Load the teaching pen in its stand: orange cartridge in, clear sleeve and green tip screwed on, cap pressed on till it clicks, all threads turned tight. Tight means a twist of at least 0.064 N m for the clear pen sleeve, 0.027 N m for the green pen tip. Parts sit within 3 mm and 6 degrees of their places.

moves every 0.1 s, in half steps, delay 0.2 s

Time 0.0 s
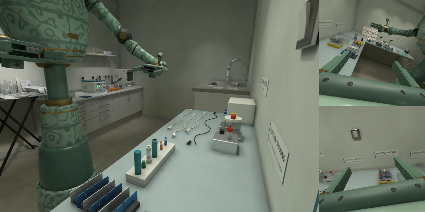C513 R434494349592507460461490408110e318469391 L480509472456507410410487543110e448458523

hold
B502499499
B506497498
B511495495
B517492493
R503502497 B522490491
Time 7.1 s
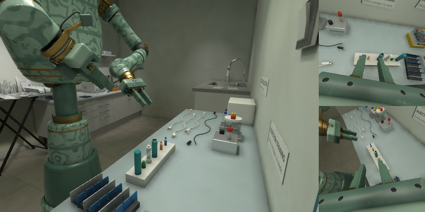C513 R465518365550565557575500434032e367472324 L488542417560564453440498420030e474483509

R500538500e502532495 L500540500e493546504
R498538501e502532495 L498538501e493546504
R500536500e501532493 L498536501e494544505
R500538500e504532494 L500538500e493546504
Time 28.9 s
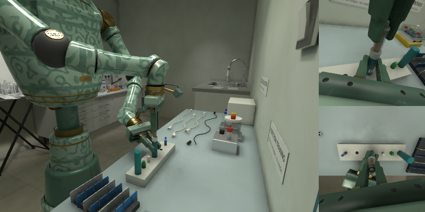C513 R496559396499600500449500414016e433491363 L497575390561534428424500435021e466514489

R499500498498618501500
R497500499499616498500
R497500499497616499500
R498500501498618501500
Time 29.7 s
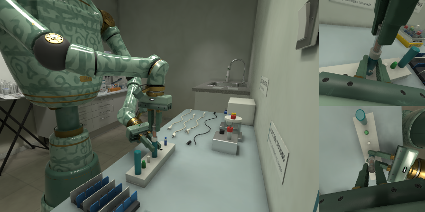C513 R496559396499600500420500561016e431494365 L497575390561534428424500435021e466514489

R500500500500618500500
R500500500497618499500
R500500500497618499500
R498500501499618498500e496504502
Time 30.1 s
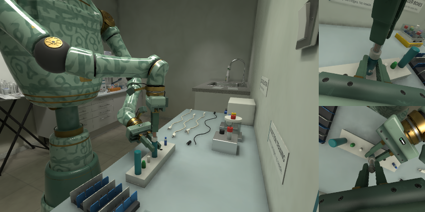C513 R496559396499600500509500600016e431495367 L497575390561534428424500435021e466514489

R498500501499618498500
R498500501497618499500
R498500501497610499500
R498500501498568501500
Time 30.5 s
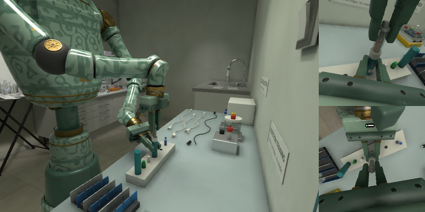C513 R496559396499600500577501564016e430496368 L497575390561534428424500435021e465513489

hold
R499500498500502500500
R497500499500500500500
hold
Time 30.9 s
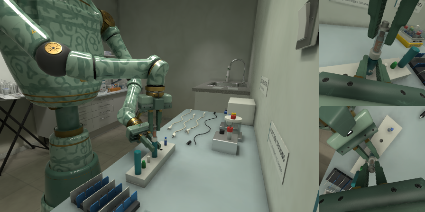C513 R496559395499600500593501538016e430497369 L497575390561534428424500435021e465513489

hold
R500500500498478501510
R500500500501452502500
R500498500501422502500
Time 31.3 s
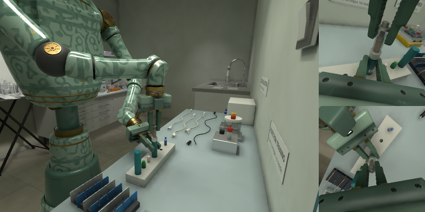C513 R496559395499600499590501544026e430497369 L497575390561534428424500435021e465513489

R500498500501398502500
R500500500501390502500
R500500500500388500500
R498498501503386501500
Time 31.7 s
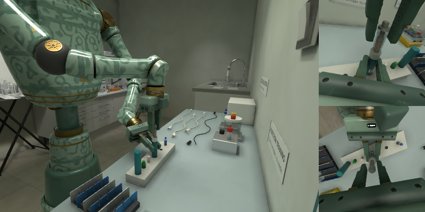C513 R496559395499600500540501592026e430496368 L497575390561534428424500435021e466513489

R498498501501388502500
R500500500501388502500
R500500500501386502500e506488490
R500498500503386501500
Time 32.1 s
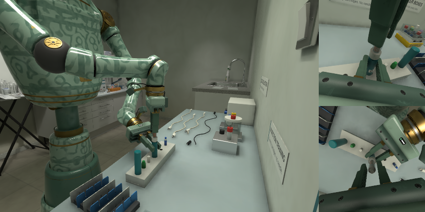C513 R496559396499600500447500585026e431495366 L497575390561534428424500435021e466513489

R500498500501388502500
R501498502500388500500
R501498502502388499500
R500500500501386502500
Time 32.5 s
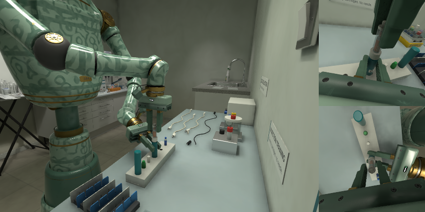C513 R496559396499600499401499515026e432493365 L497575390561534428424500435021e466513489

R499500498501386502500
R498498501501388502500
R498498501501388502500
R500498500503386501500
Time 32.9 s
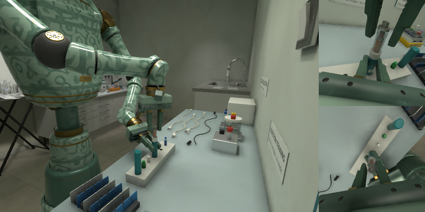C513 R496559395499600499424499435026e433492364 L497575390561534428424500435021e466513489

R500500500503386501500
R500500500500388500500
R500498500500386500500
R500498500501386502500
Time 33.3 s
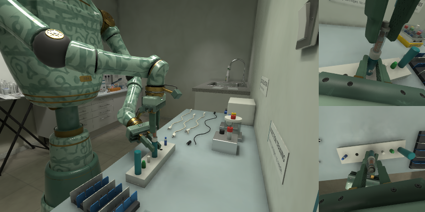C513 R496559395499600500489499401026e433491364 L497575390561534428424500435021e466513489

R498500501501396502500
R498500501502436499500
R500500500502478499500
R500500500
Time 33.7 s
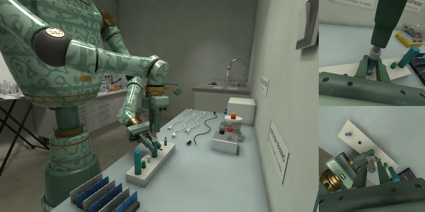C513 R496559395500600500558500418026e433490363 L497575390561534428424500435021e466513489

hold
hold
hold
R500498500498550501488
R500500500498600501500e500496500
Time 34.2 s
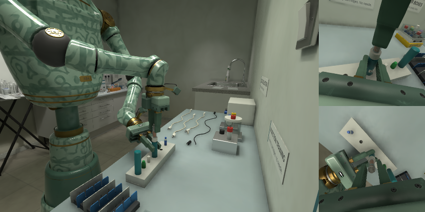C513 R496559395499600500553500415026e433490363 L497575390561534428424500435021e466513489

R498500501499616498500
R498500501499618498497
R500500500499618498500
R500500500497618499500
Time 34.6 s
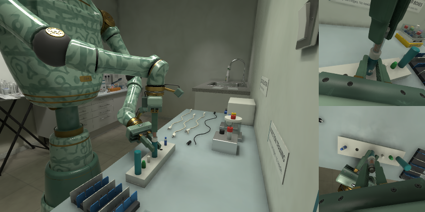C513 R496559396499600500480500402016e433491363 L497575390561534428424500435021e466514489

R500500500497618499500
R498500501497618499500
R497500499497618499500
R497500499499616498500
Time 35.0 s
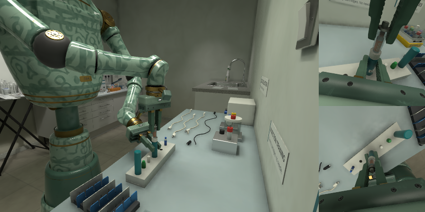C513 R496559396499600500411499455016e432492364 L497575390561534428424500435021e466514489

R498500501500618500500
R500500500500618500500
R500500500498618501500
R498500501497618499500
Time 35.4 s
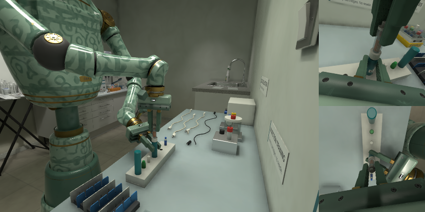C513 R496559395499600500414499551016e432493365 L497575390561534428424500435021e466514489

R498500501499618498500e498504501
R498500501499618498500
R500502500499618498500
R500502500499618498500
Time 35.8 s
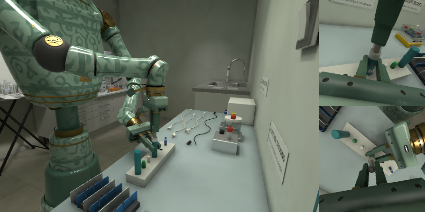C513 R496559395499600500476500597016e431494366 L497575390561534428424500435021e466514489

R498502501499618498500
R498502501497618499500
R498502501498618501500
R498502501499610498500
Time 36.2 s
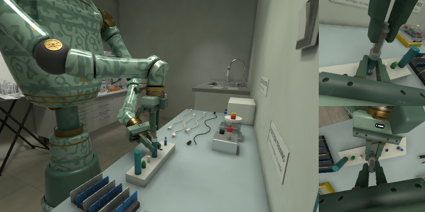C513 R496559396499600500561501579016e430496368 L497575391561534428424500435021e466514489

R497502499499568498500
hold
hold
hold
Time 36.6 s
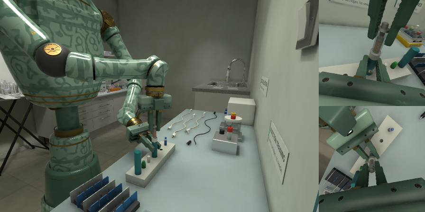C513 R496559395500600500593500538016e429498369 L497575390561534428424500435021e466514489

R500500500501478502510
R500500500501452502500e505490493
R500500500500422500500
R500500500500398500500
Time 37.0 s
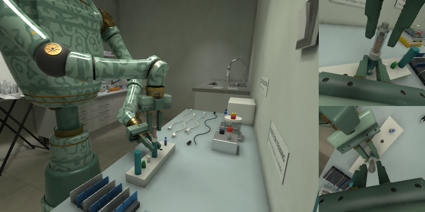C513 R496559395499600500585501553026e430497369 L497575390561534428424500435021e466514489

R498498501501388502500
R500498500501386502500
R500498500501386502500
R500500500501388502500
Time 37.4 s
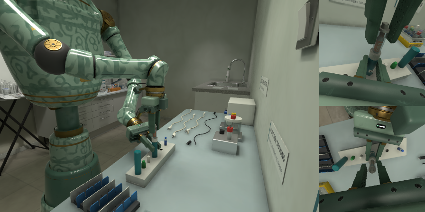C513 R496559395499600500509500600026e431495367 L497575390561534428424500435021e466513489

R498500501501388502500
R498498501501388502500
R500498500502386499500
R500500500502386499500
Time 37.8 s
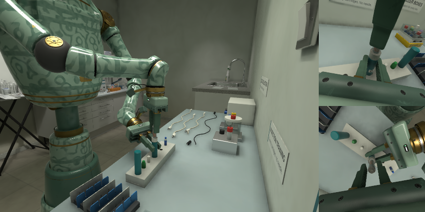C513 R496559396499600500431500572026e431494366 L497575390561534428424500435021e466513489

R500500500501388502500
R500498500501388502500
R500498500501386502500e505490493
R500500500500386500500
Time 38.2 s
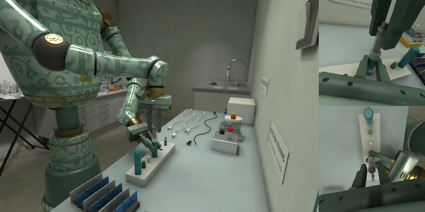C513 R496559395499600500400499495026e432493365 L497575390561534428424500435021e466513489

R498500501501386502500
R498498501501388502500
R501498502503388501500
R500498500503388501500
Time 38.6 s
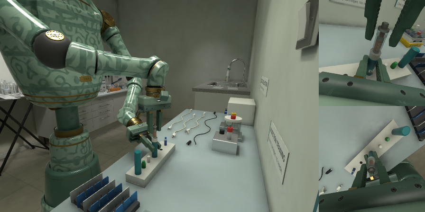C513 R496559395499600499431499427026e433492364 L497575390561534428424500435021e466514489

R500498500500388500500
R500500500500386500500
R498500501501386502500
R498500501501396502500
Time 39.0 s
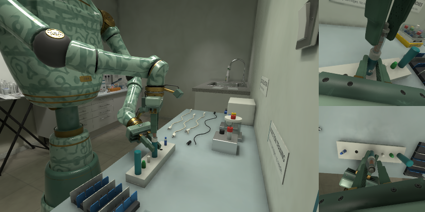C513 R496559395499600499510499401026e433491364 L497575390561534428424500435021e466514489

R500500500503434501500
hold
R500498500
hold
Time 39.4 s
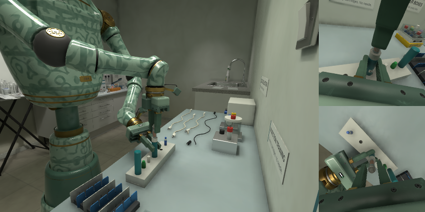C513 R496559395499600500557501418026e433490363 L497575390561534428424500435021e466514489

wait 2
R500500500497550499488
R500500500497600499500
R498500501499616498500e499500498
R498500501499616498497
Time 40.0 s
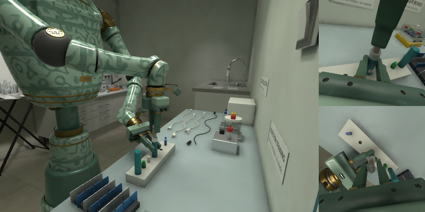C513 R496559395499600500523500403016e433491364 L497575390561534428424500435021e466514489

R500500500499618498500
R500500500497618499500
R500500500497618499500
R497500499497618499500
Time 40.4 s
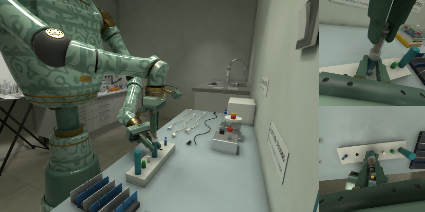C513 R496559396499600500439499421016e433491364 L497575390561534428424500435021e466514489

R497500499499618498500
R498500501499618498500
R500500500498618501500
R500500500498618501500
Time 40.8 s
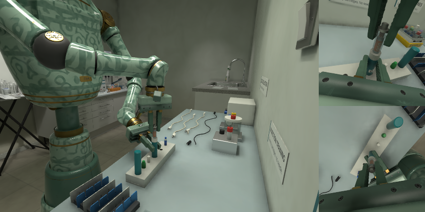C513 R496559395500600500400500499016e432493364 L497575390561534428424500435021e466514489

R498500501499618498500
R498500501499618498500e497502499
R498500501499618498500
R500500500499618498500
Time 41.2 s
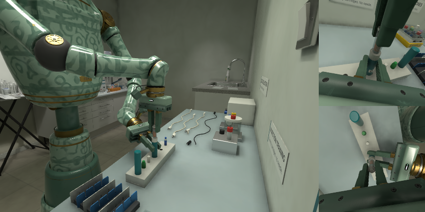C513 R496560396499600500437500577016e431494366 L497575390561534428424500435021e466514489

R498500501500618500500
R498500501500618500500
R498500501497618499500
R498500501497618499500
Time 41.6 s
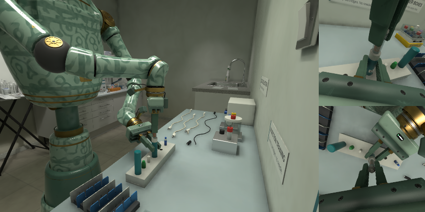C513 R496560396499600500522500598016e431495367 L497575390561534428424500435021e466514489

R498500501499616498500
R500500500499614498500
R499502498498596501500
R499502498498572501500e500500504
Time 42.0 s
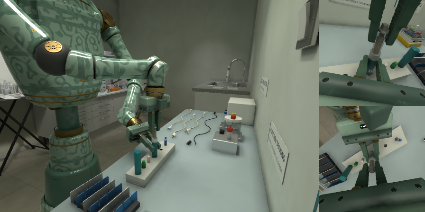C513 R496560396500600500584500555016e429498369 L497575391561534428424500435021e466513489

R497500499498540501506
R497500499498514501500
hold
hold
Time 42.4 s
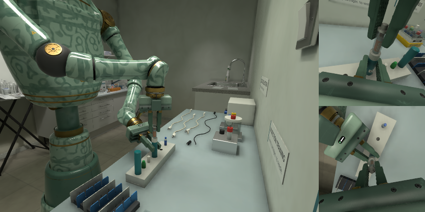C513 R496560396499600500599501513016e429498370 L497575390561534428424500435021e466513489

hold
hold
R499500498500500500512
hold
hold
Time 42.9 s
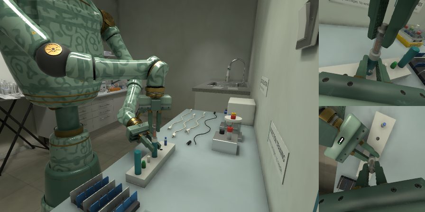C513 R496560395500600500599501513028e429498369 L497575390561534428424500435021e466513489

hold
R498488501500498500500
R497470499500494500500
R497458495503472501500
R495454489503440501500
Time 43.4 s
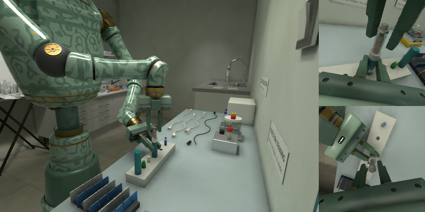C513 R496557395500600499599501515028e429498368 L497575390561534428424500435021e466513489

R491464482502416499500
R488484477502408499500
R486496473500406500500
R484500468500404500500
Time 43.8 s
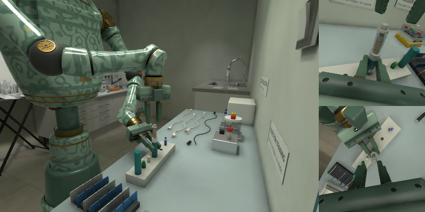C513 R494550392500600501581499559028e428496362 L497575390561534428424500435021e466513489

R482502464501404502500
R482504464501406502500
R486504467500406500500
R486506471500406500500
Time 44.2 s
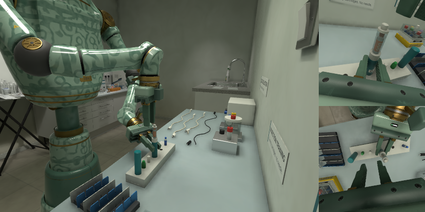C513 R490550384500600501512499599028e424496355 L497575390561534428424500435021e466513489

R487522475500408500500
R488550477500412500500
R491564482500428500500
R494562492500454500500
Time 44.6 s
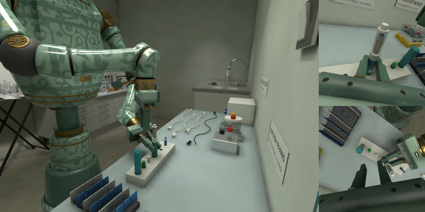C513 R488556378499600501446499584028e421498351 L497575390561534428424500435021e466513489

R497544499499476498500
hold
R501502502
hold
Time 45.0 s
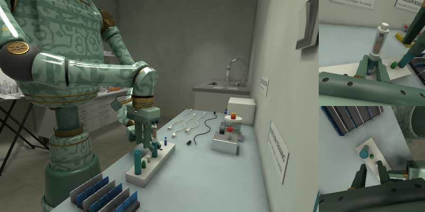C513 R487566377499600501428499569028e420500353 L497575390561534428424500435021e466513489

hold
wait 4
R501514502
R501532502
R499542503
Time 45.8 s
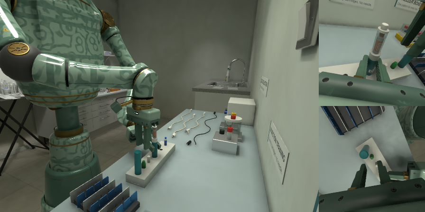C513 R487566377500600501428499570028e420500354 L497575390561534428424500435021e466513489

R498546501
R499548503
R501546502
R500540500
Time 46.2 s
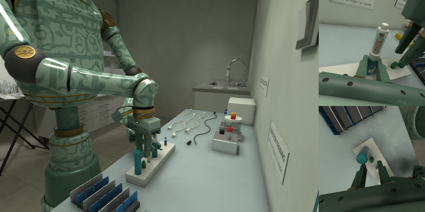C513 R487576378499600501428499570028e421502359 L497575390561534428424500435021e466513489

R500532500
R501518502
hold
hold
